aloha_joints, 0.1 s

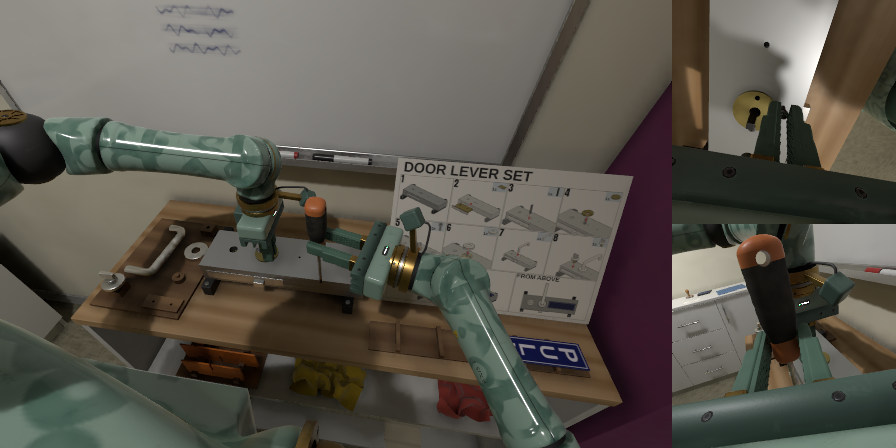R joints 15 43 -10 123 133 -57 -49, 436 -129 223, 25 97 -1, 97 -25 3, 27. L joints 102 8 -99 87 121 -97 18, 488 -15 114, -1 0 -100, -100 -1 1, 8. Torso joints 254. Base. Camera 105 -202 584, 72 10 -69, 15 -99 1
[1.773, 0.146, -1.732, 1.517, 2.104, -1.692, 0.320, 0.07, 0.263, 0.755, -0.172, 2.140, 2.315, -0.995, -0.851, 0.24, 0.254, 0.000, 0.000, 0.000]

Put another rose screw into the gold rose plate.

[1.750, 0.123, -1.717, 1.410, 2.090, -1.696, 0.242, 0.00, 0.263, 0.755, -0.171, 2.141, 2.316, -0.995, -0.852, 0.00, 0.254, 0.000, 0.000, 0.000]
